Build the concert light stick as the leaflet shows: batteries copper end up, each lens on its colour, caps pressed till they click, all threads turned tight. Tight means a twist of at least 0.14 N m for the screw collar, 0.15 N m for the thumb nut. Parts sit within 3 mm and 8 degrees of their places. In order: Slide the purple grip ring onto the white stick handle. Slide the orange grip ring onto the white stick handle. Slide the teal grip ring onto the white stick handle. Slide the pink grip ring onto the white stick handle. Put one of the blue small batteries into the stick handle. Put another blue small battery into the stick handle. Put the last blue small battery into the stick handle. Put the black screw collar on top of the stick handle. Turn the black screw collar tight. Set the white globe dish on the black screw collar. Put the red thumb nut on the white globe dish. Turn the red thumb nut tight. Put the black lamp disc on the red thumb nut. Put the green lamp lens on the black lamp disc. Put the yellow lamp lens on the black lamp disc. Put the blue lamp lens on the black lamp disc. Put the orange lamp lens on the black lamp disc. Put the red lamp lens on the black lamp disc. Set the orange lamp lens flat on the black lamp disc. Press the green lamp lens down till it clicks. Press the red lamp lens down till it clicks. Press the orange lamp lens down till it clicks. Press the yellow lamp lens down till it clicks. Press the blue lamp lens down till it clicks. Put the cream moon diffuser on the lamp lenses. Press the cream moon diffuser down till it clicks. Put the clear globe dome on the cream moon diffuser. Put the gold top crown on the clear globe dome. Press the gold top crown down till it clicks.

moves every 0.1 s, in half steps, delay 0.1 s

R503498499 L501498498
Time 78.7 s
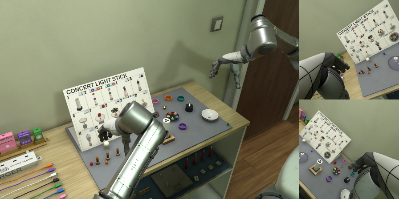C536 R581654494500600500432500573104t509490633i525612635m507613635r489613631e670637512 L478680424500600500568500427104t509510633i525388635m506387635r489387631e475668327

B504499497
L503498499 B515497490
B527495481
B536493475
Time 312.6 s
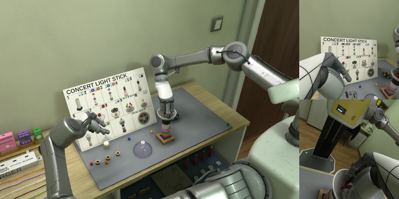C536 R526704502502600494510494401016t516533634i525564635m506568635r488547560e599634514 L461687454562571533547500412013t515470634i516429635m507453580r489457571e466666333

R504496500499598504500t499518494
R504496500499560504500t499518494
Rt499518494m500489495
Rt499518494
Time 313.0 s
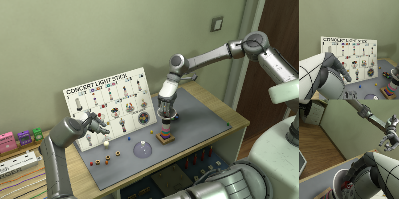C536 R526704502497600494447493415016t516533634i525564635m506568635r488547560e618627521 L461687454562571533547500412013t515470634i516429635m507453580r489457571e466666333

Rt499518494i499493498
Rt499519494
Rt499511497i499496499m500493498
Rt500502500i500499500m500499500
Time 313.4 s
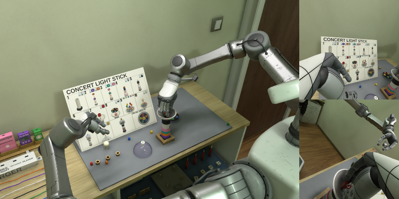C536 R526704502496600494447493416016t516533634i526564635m507568635r488547560e619627522 L461687454562571533547500412013t515470634i516429635m507453580r489457571e466666333

R503496499500498500500t500499500i499500500m500501500
R503496499502496501500i500501500
R503496499502496501500t500500499m500501499
R503494499500496500500t500500499i500501499
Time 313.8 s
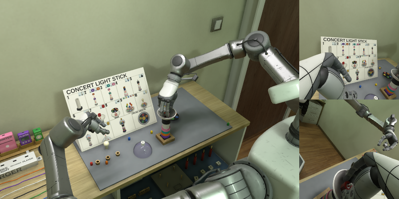C536 R526704502496600494448493415020t515531634i525565635m507570636r488547560e619627522 L461687454562571533547500412013t515470634i516429635m507453580r489457571e466666333

R503494499500478500500t500497500i500504500m500503500
R502496501500436500500i500504500e433528480
R500500500500400500500i500502500m500502500
R498500499500386500500t500501500i500501500r500499502
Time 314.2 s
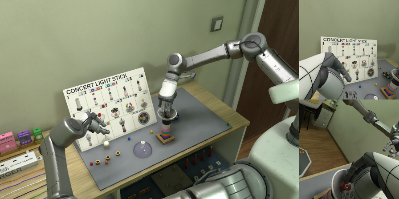C536 R526703502497600494468493405026t515529634i526569635m507572635r488547560e613630520 L461687454562571533547500412013t515470634i516429635m507453580r489457571e466666333

R499498497500384500500t500501500i500502500r501497506
R501498496501384498500r500498505
R504498495503384499500e396518415
R504496495503384499500t500499500i500501500r500500502
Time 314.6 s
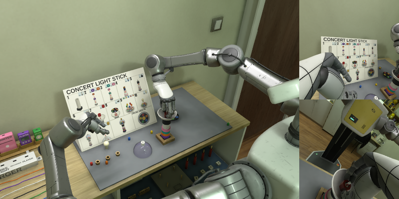C536 R525704502502600493551493414026t515529634i526571635m507573635r489545565e589639507 L461687454562571533547500412013t515470634i516429635m507453580r489457571e466666333

R502496494503384497500r501499504
R502498494505384498500r501499504
R503496497504382500500r500499503
R504496500503384499500r500500502e496428462
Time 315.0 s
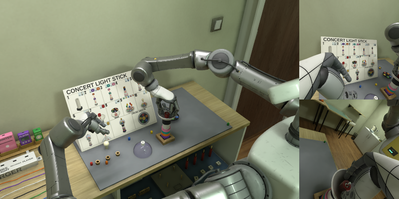C536 R525704502506600498598494483028t515528634i526572635m507573635r489544569e577633494 L461687454562571533547500412013t515470634i516429635m507453580r489457571e466666333

R507496499503384499500
R505496498502384501500i500501500r500500501
R504496500500384500500
R504496500500384500500e544432503
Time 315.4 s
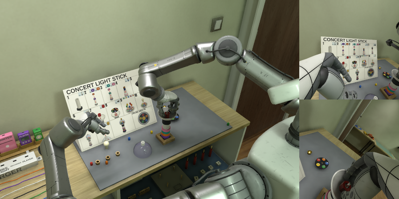C536 R526704502505600504576494564028t515528634i526572635m507573635r489544571e580616489 L461687454562571533547500412013t515470634i516429635m507453580r489457571e466666333

R505496498502384501500
R505496498502384501500
R505498498499386502500
R504498500499386502500e585476551
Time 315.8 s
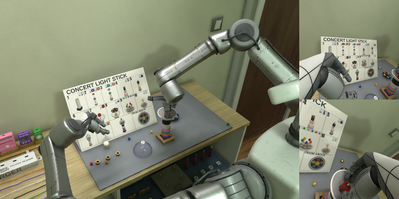C536 R526703502501600507500493600028t515528634i526573635m507573635r489543571e592602492 L461687454562571533547500412013t515470634i516429635m507453580r489457571e466666333

R506498500499386502500
R506498500499386502500e595506564
R506498500499402502500
R504498501499446502500
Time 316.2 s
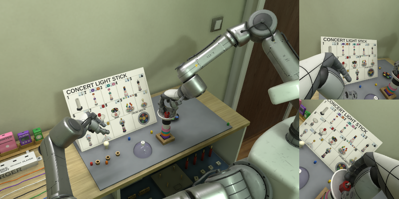C536 R526704502496600505424493565028t515528634i526573635m507573635r489543571e611599504 L461687454562571533547500412013t515470634i516429635m507453580r489457571e466666333

R502498501
hold
hold
hold
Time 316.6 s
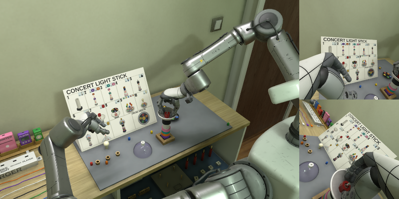C536 R526703502494600504411493545028t515528634i526573635m507573635r489543571e617600507 L461687454562571533547500412013t515470634i516429635m507453580r489457571e466666333

hold
R504500501
R504502501
hold
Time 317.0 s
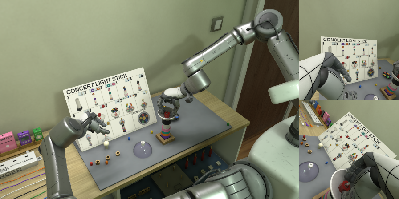C536 R526703502494600503411493545028t515528634i526573635m507573635r489543571e617600508 L461687454562571533547500412013t515470634i516429635m507453580r489457571e466666333

hold
hold
R503498497t500502500i500499500m500497500
R502498494t501504500i500496500m500495500
Rm500495500
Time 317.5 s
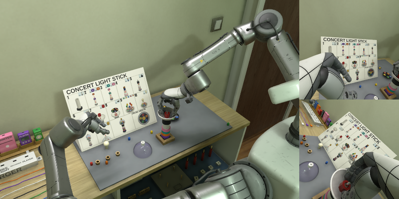C536 R526704502494600503411493545026t515529634i526572635m507571635r489543571e617600508 L461687454562571533547500412013t515470634i516429635m507453580r489457571e466666333

Rt501503500i500496500m500495500
Rt500503501i500496501m500499500
R503500497500506500500t500498500i500496500
R503500497500532500500t500501500i500499500m500498500
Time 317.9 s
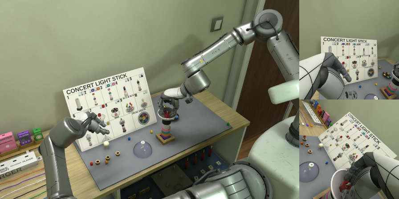C536 R526704502494600503411493546020t515532635i526568636m507568636r489543571e617600508 L461687454562571533547500412013t515470634i516429635m507453580r489457571e466666333

R503500499500558500500t501511497i499496498m499493498r500500499
R501498498500570500500t502523493i498492497m499489495r500500497e438496462
R501498496500574500500t503529489i498487495m499486493
R501498498502572501500t503527490r500500497
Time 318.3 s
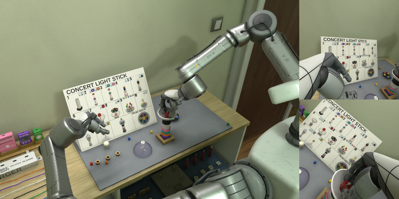C536 R526704501496600505438494578017t516534634i526567635m506566635r489543569e609599503 L461687454562571533547500412013t515470634i516429635m507453580r489457571e466666333

R503498499502568501500t503527490i498486495m500487494r500500497
R503496499500566500500t502527490r500500497
R501496498501560498500t502527490r500500497
R501498498501538498500t502527489r500501497
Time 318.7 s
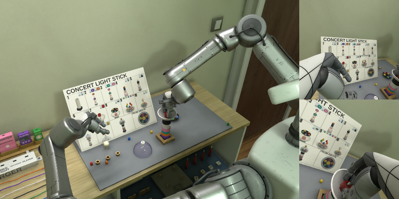C536 R526704501498600506483493598016t516534634i527566635m507566635r489544565e597601496 L461687454562571533547500412013t515470634i516429635m507453580r489457571e466666333

Rt502527489r500501497
Rt502527489r500501497
Rt502526490r500501498
Rt502526490
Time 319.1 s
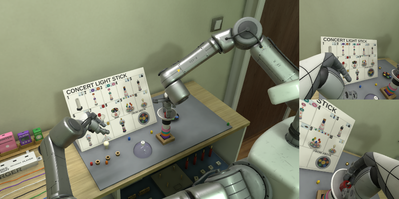C536 R526704501500600507494493600016t516534634i527567635m507566635r489545562e593602493 L461687454562571533547500412013t515470634i516429635m507453580r489457571e466666333

Rt502526490r500502499
Rt502527490
Rt502527490
Rt502526490
Rt502526490
R503496499t502527490
Rt502527490
R502496501t502527490
Rt502527490
R503496499t502527490
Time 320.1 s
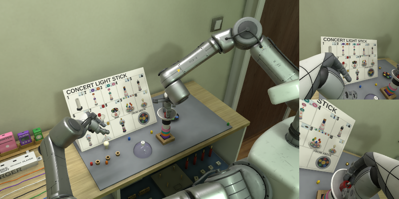C536 R526704501500600507494493600016t516534634i527567635m507566635r489547560e593602493 L461687454562571533547500412013t515470634i516429635m507453580r489457571e466666333

Rt502527490
Rt501514496i498493498m500493497
Rt500500499i500499500m500499500
Rt500499500i500501500m500501500
hold
Rt500501500i500501500m500501500
